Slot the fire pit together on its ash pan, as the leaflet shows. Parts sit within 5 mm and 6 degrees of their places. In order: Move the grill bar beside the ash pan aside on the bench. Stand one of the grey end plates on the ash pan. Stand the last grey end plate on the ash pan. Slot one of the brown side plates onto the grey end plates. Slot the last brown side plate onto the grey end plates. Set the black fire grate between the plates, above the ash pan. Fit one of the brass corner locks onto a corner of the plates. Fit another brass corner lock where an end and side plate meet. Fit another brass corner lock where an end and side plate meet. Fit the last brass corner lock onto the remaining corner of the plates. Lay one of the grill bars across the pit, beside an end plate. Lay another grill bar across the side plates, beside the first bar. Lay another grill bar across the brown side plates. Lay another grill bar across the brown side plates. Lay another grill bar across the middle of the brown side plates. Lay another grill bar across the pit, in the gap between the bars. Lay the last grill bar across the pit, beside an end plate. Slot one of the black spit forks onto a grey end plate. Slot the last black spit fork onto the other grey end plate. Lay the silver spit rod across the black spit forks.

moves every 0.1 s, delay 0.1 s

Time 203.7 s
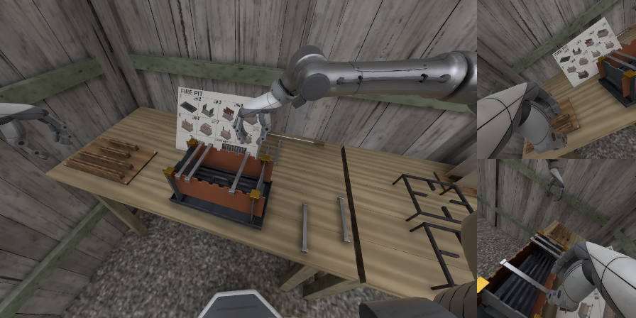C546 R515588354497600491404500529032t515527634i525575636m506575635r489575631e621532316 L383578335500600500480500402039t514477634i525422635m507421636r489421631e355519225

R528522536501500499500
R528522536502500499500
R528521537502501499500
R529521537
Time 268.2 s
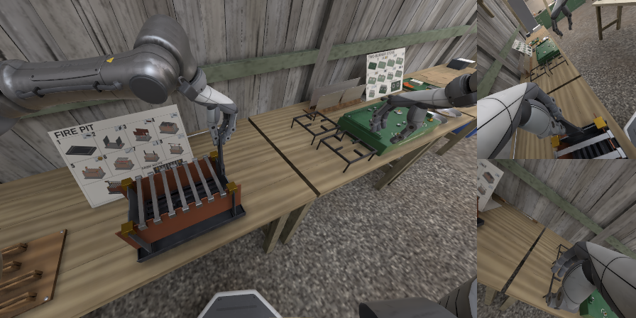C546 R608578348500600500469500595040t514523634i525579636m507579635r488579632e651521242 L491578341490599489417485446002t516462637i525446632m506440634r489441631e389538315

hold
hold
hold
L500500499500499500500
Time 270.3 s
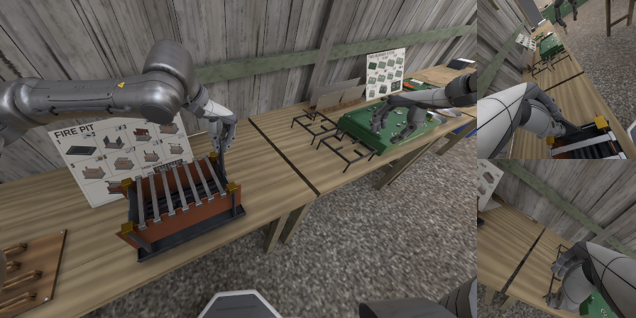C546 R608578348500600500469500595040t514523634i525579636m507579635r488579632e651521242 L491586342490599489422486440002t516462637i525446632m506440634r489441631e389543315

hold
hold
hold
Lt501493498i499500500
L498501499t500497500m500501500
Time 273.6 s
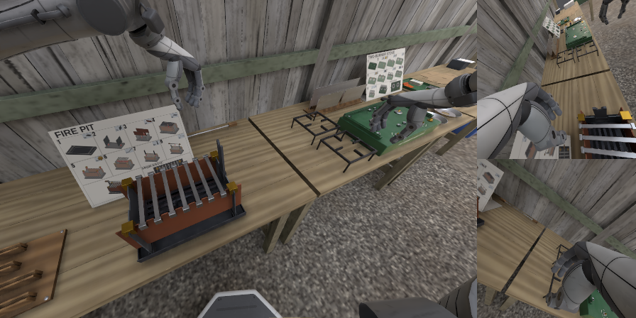C546 R608578348500600500469500595040t514523634i525579636m507579635r488579632e651521242 L468559356491598483444481420029t515472634i525426635m506426635r489425631e381526305

L455513526498483502500
L454513527498483502500
L453514527499483502500e493505494
L453514527499483502500e495504496
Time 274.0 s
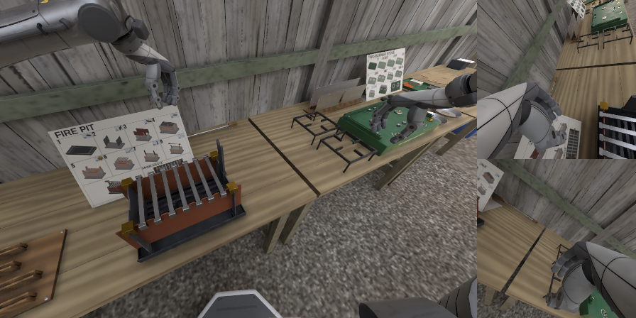C546 R608578348500600500469500595040t514523634i525579636m507579635r488579632e651521242 L449565368494597477465477409029t515472634i525426635m506426635r489425631e375530301

L454513527498484502500
L454514527498484501500
L454514527499483501500
L454514527499483501500
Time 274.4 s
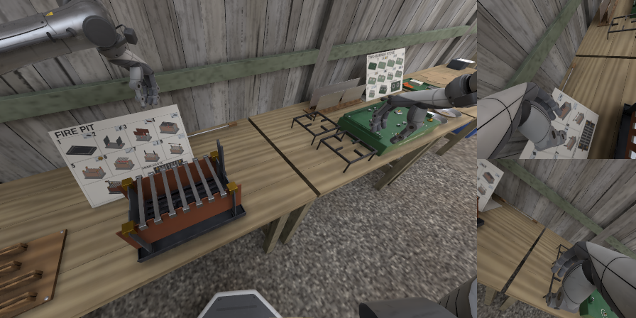C546 R608578348500600500469500595040t514523634i525579636m507579635r488579632e651521242 L430571380499596473489473404029t515472634i525426635m506426635r489425631e373532299

L455513527498483501500
L454514527498483501500
L455514527498483501500
L455517526499484501500e513507516
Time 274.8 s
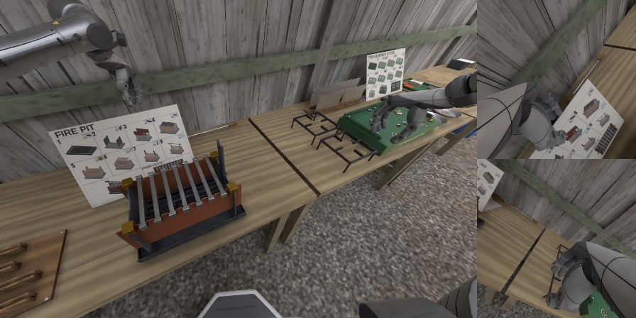C546 R608578348500600500469500595040t514523634i525579636m507579635r488579632e651521242 L411576392506595470513469406029t515472634i525426635m506426635r489425631e375535302

L458521525499485501500e515509516
L464530521499487501500e515514516
L471540516499490501500
L482545510500493501500
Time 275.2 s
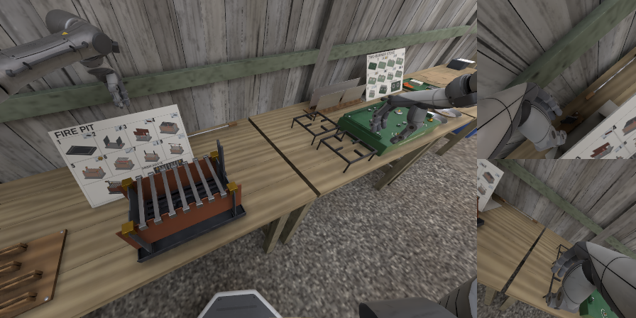C546 R608578348500600500469500595040t514523634i525579636m507579635r488579632e651521242 L393586403513594468534466412029t515472634i525426635m506426635r489425631e380539308

L492544505
L498536501
L500525499
L500513498
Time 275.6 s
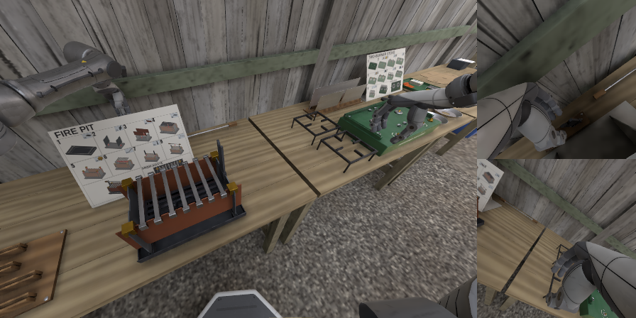C546 R609578347500600500469500595040t514523634i525579636m507579635r488579632e651521241 L388603406514594468539465415029t515472634i525426635m506426635r489425631e382548310

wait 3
L500499499
hold
L501499499
hold
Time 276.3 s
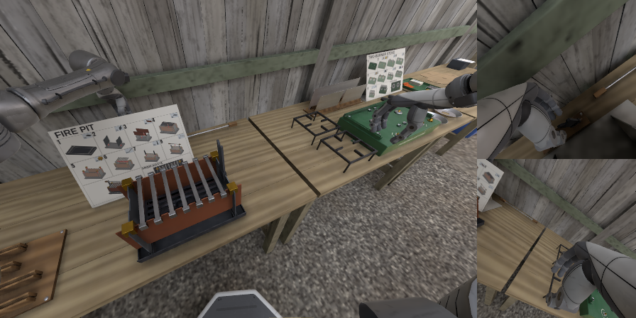C546 R608578348500600500469500595040t514523634i525579636m507579635r488579632e651521242 L388607406514594469539466415029t515472634i525426635m506426635r489425631e382550310

hold
hold
L500509498500499500500t500497500i500504500m500503500r500503500
L501519498t501496500i500505500m500505500r500506500
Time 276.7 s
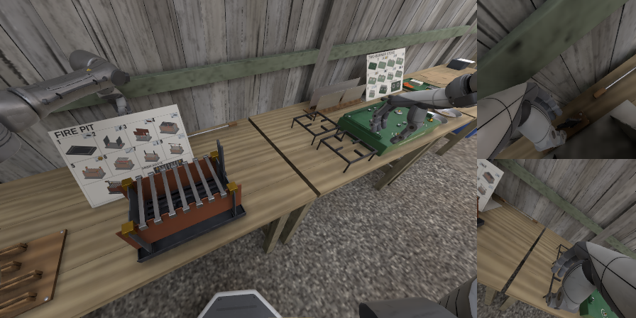C546 R608578348500600500469500595040t514523634i525579636m507579635r488579632e651521242 L388607406514594469539466415029t515472634i525426635m506426635r489426631e382550310

L500527498t501496500i500505500r500504500
L500528499t501496500i500505500m500505500r500504500
L500525499i500504500m500505500r500504500e505511504
L500519498t501497500i500503500r500504500
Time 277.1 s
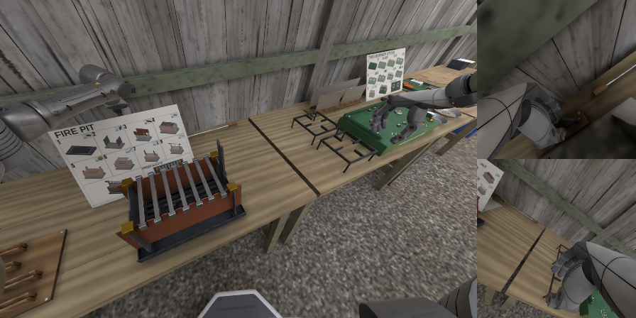C546 R609578348500600500469500595040t514523634i525579636m507579635r488579632e651521242 L389619406514594469540466415017t516467634i525433636m506433635r489431631e382556310

L499509498m501500500
Lt501492498i499505498m500501499
Lt500499500i500501500m500501500
Lt500498500i500502500
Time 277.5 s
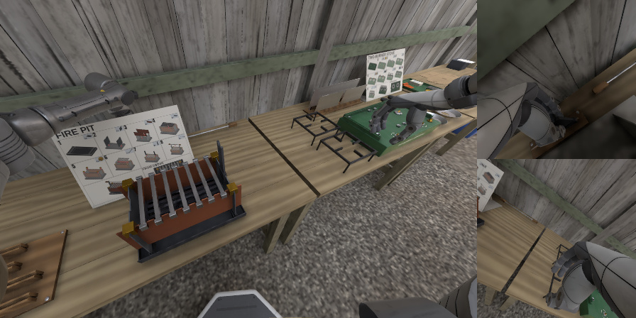C546 R608579347500600500469500595040t514523634i525579636m507579635r488579632e651521242 L389623406514594469540466415009t517461633i524437635m506435635r489435631e382558310

Lt500497501i500508498m500508499
Lt501491499i499509497m500510496
Lt502490499i499509498
Lt503483496i498509497m499510494
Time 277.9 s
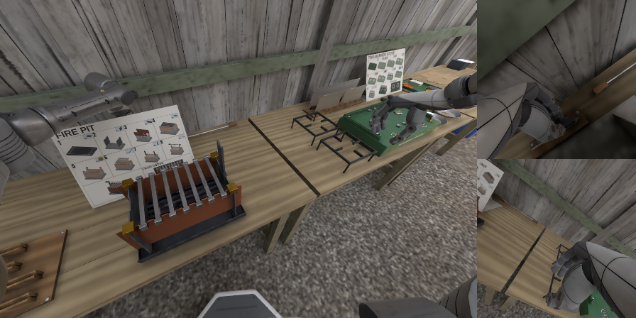C546 R608579347500600500469500595040t514523634i525579636m507579635r488579632e651521242 L389623406514594469540466415003t517461635i525441634m507441634r489435631e382558310

Lt504481495i498510496m499511494
L500500498t504477493i498512495
Lt505474490m500512493
Lt505474490
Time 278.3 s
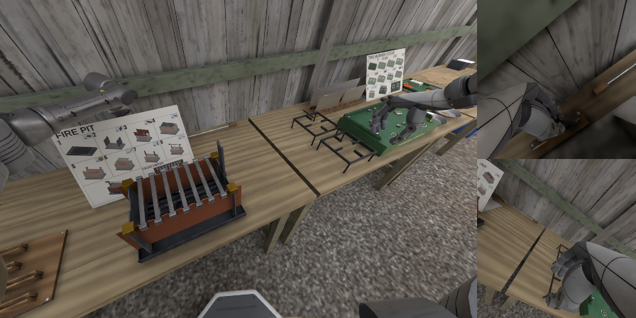C546 R608579347500600500469500595040t514523634i525579636m507579635r488579632e651521242 L389623406514594470540467415002t517459635i525441635m506441634r489435631e382558310

Lt505474490m499512494
hold
hold
L501494498
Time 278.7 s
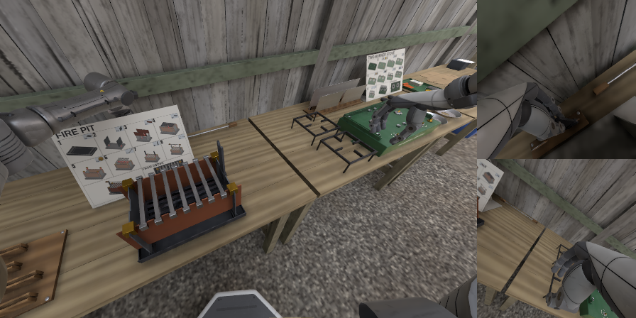C546 R608579348500600500469500595040t514523634i525579636m507579635r488579632e651521242 L389623406514594470540467415001t517458635i525441635m506440634r489435631e382558310

L500486498
L500478498
L501474497
L501476497
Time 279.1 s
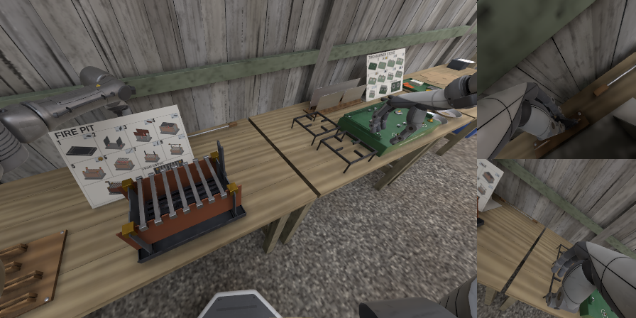C546 R609579347500600500469500595040t514523634i525579636m507579635r488579632e651521241 L389617406514594470540467415001t517458635i525440635m505440634r489435631e382556309

L500482498
L499490499
L500495500
L500497499
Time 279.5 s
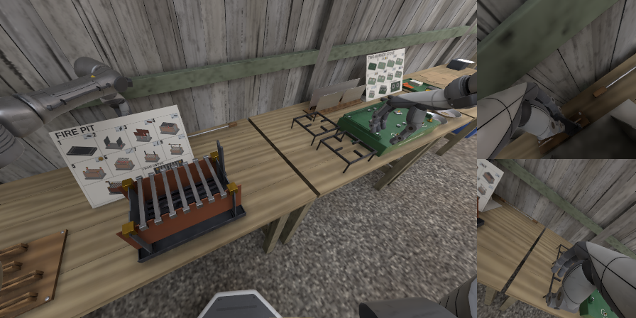C546 R608579348500600500469500595040t514523634i525579636m507579635r488579632e651521242 L389612406514594469540466415001t517457635i525440635m505441634r489435631e381553310

hold
L500496498
L500488498
L500477498
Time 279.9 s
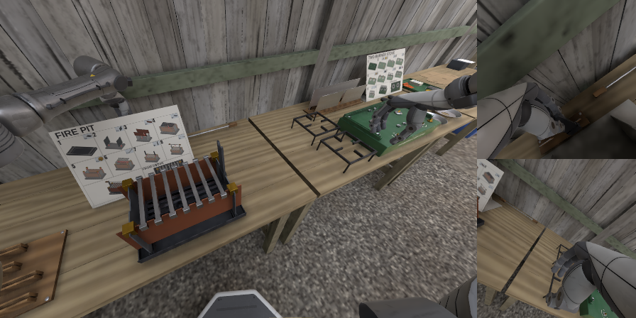C546 R609579347500600500469500595040t514523634i525579636m507579635r488579632e651521242 L389611406514594469540466415001t517457635i525440635m505441634r489435631e382552310

L500465499
L499456499e507478503
L500449498
L500447498
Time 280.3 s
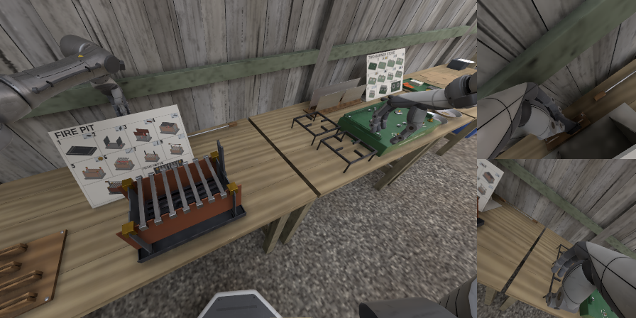C546 R609579347500600500469500595040t514523634i525579636m507579635r488579632e651521241 L389595406514594469540466415001t517457635i525440635m505441634r489435631e382545310

L500446499
L500447498
L500446498
L500447498
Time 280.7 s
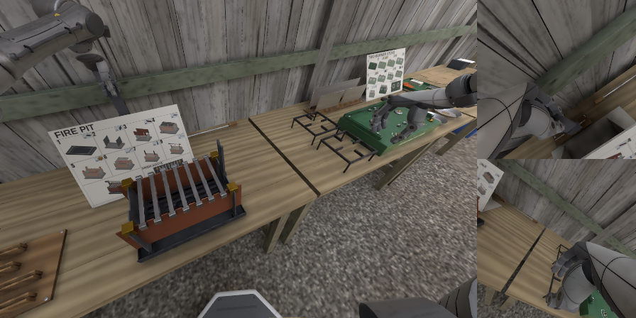C546 R609578347500600500469500595040t514523634i525579636m507579635r488579632e651521241 L389572406514594469540466415001t517457635i525440635m505441634r489435631e386535311

L500450498e526474511
L501455498e528475510
L500465498500500500500e526481510
L500475498e523487508
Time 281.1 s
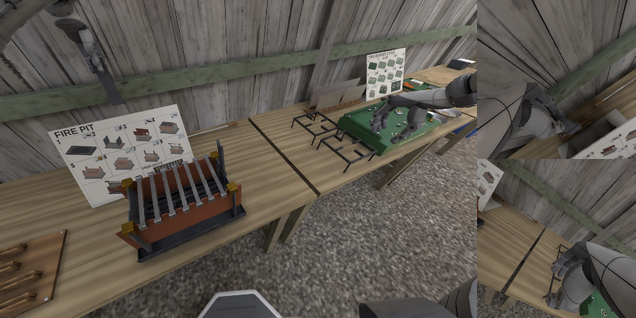C546 R608578347500600500469500595040t514523634i525579636m507579635r488579632e651521242 L389552406515594469540466415001t517457635i525440635m505441634r489435631e394524314

L499487498
hold
hold
hold
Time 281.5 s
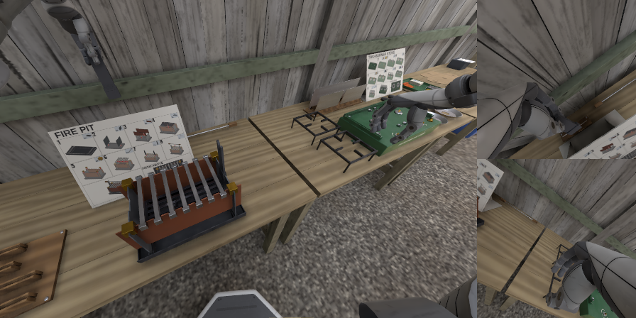C546 R608579347500600500469500595040t514523634i525579636m507579635r488579632e651521241 L389548406515594469540466415001t517457635i525440635m505441634r489435631e399521316

hold
hold
L500499496
hold
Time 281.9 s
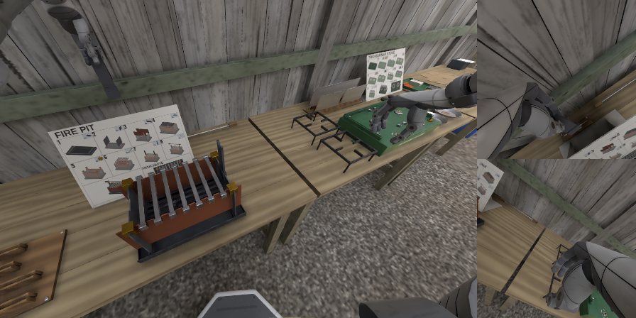C546 R608579347500600500469500595040t514523634i525579636m507579635r488579632e651521241 L389548406514594469540466415001t517457635i525440635m505441634r489435631e399521316

L500499496
hold
L500499497
hold
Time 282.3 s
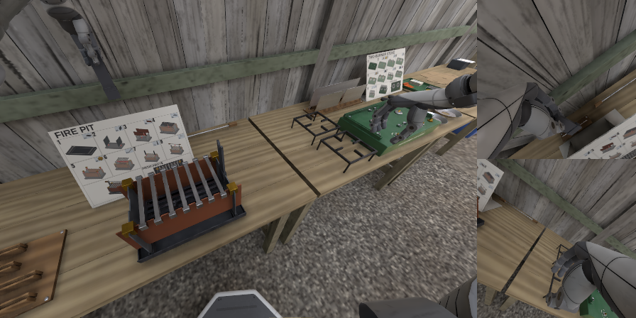C546 R609579347500600500469500595040t514523634i525579636m507579635r488579632e651521241 L389548405514594469540466415001t517457635i525440635m505441634r489435631e397521315

B500498502
B499494508
B498487516
B496480525
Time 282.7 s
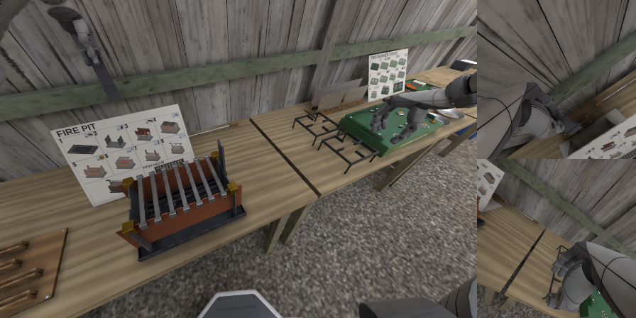C546 R609578347500600500469500595040t514523634i525579636m507579635r488579632e651521240 L389549405515594469540466415001t517457635i525440635m505441634r489435631e398521316

B495473534
B495467542
B495460550
B494455557
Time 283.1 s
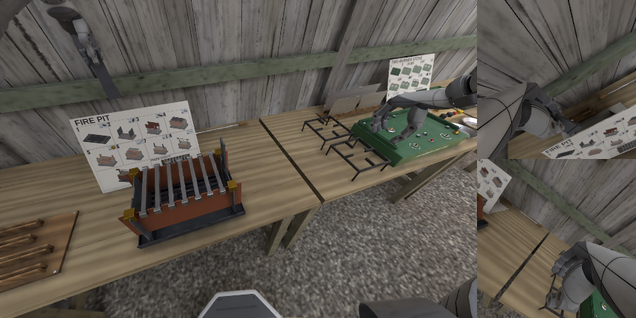C546 R609578347500600500469500595040t514523634i525579636m507579635r488579632e650521239 L389548405515594469540466415001t517457635i525440635m505441634r489435631e397521317

B493450564
B493446569
B493442573
B493439577
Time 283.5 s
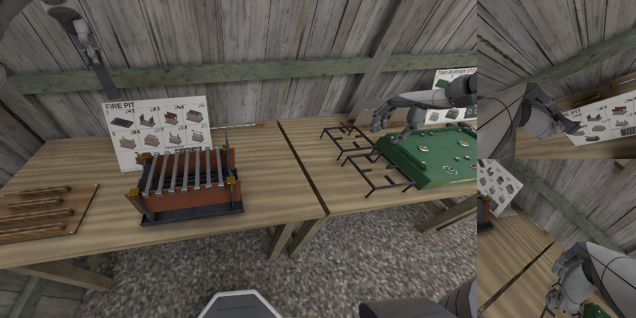C546 R609578347500600500469500595040t514523634i525579636m507579635r488579632e649521238 L389548405515594469540466415001t517457635i525440635m505441634r489435631e398521319

B493436580
B493435583
B493435583
B492434583
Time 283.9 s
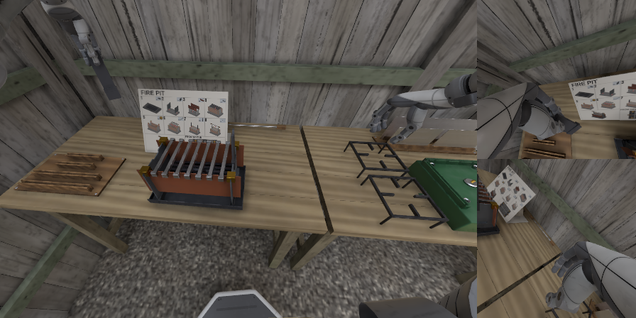C546 R608579348500600500469500595040t514523634i525579636m507579635r488579632e648521238 L389548406515594469540466415001t517457635i525440635m505441634r489435631e397521319

B492435582
B493437580
B493439577
B493442573
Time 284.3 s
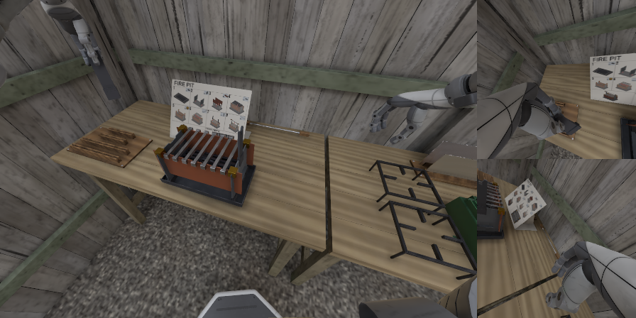C546 R608579348500600500469500595040t514523634i525579636m507579635r488579632e649521239 L389548406515594469540466415001t517457635i525440635m505441634r489435631e397521319

B493446569
B494451563
B494455557
B495461550
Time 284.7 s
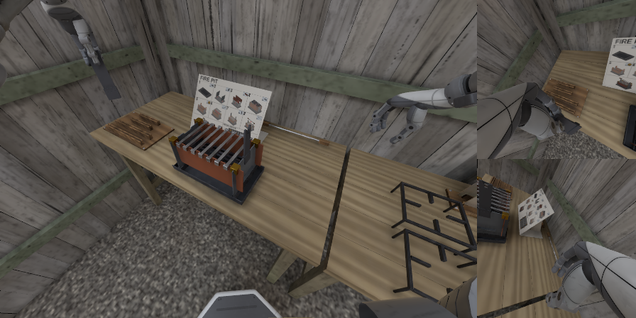C546 R608579348500600500469500595040t514523634i525579636m507579635r488579632e649521239 L389548406514594469540466415001t517457635i525440635m505441634r489435631e397521318

B495467542
B496474534
B497480525
B498487516
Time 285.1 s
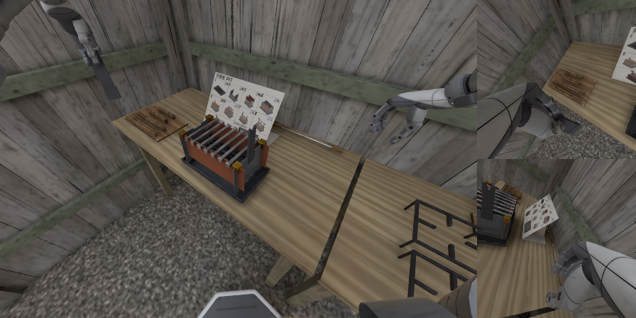C546 R608579348500600500469500595040t514523634i525579636m507579635r488579632e650521241 L388548405514594469540466415001t517457635i525440635m505441634r489435631e397521316

B499494508
hold
hold
hold
